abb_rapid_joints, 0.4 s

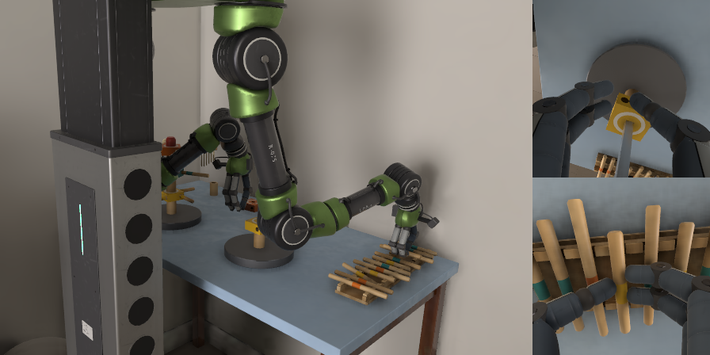R joints 19 10 98 15 -71 157, 566 -364 36, 0 0 -100, -100 -6 0, 7, tips 0 -13 129, 12 12 130, -12 11 130. L joints -45 -11 141 -23 -105 -132, 302 23 137, -12 -15 -98, 97 19 -15, 17, tips 0 17 146, 12 -16 147, -12 -16 147. Torso joints 591. Base. Camera -634 -940 582, 71 65 -26, 69 -73 4
T_ROB_R: MoveAbsJ [19.5,9.9,98.0,15.2,-71.0,157.2], vmax, fine, tool0;
T_ROB_R: g_MoveTo 7.4;
T_ROB_R: Set_thumb [0.0,-13.1,128.8];
T_ROB_R: Set_index [11.5,11.5,130.5];
T_ROB_R: Set_middle [-11.5,11.3,130.4];
T_ROB_L: MoveAbsJ [-44.8,-11.3,140.8,-23.1,-104.7,-131.9], vmax, fine, tool0;
T_ROB_L: g_MoveTo 16.6;
T_ROB_L: Set_thumb [0.0,17.4,145.8];
T_ROB_L: Set_index [11.5,-16.1,146.6];
T_ROB_L: Set_middle [-11.5,-16.4,146.7];
Set_torso [591.4];
Set_base [0.0,0.0,0.0];

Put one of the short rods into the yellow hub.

T_ROB_R: MoveAbsJ [19.7,9.4,96.8,15.9,-68.9,156.4], vmax, fine, tool0;
T_ROB_R: g_MoveTo 5.9;
T_ROB_L: g_MoveTo 16.9;
T_ROB_L: Set_thumb [0.0,17.3,145.4];
T_ROB_L: Set_index [11.5,-16.0,146.7];
T_ROB_L: Set_middle [-11.5,-16.8,146.7];
